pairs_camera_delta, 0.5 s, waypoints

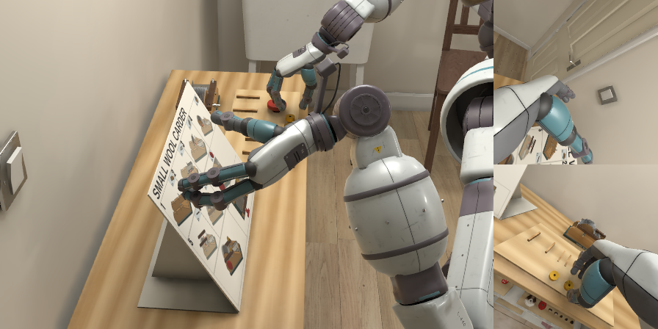R 121 -165 1803, 0 83 56, -100 -3 4, 35, tips 22 30 153, 34 85 155, 9 86 154. L -64 -20 1065, -92 -8 39, 30 -79 54, 119, tips 21 13 152, 30 -130 154, 6 -130 154. Base. Camera 923, 0 -83 -55

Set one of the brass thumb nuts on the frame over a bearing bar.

R: position x=+0 y=+31 z=+19 rotation rx=-0.9 ry=+0.0 rz=+0.1 grip=+1 thumb thumb_x=+0 thumb_y=+2 thumb_z=+0 index index_x=+0 index_y=-2 index_z=+0 middle middle_x=+0 middle_y=-1 middle_z=+0 | L: position x=+0 y=+0 z=+0 | base forward=+0 left=+0 turn_left=+0.0
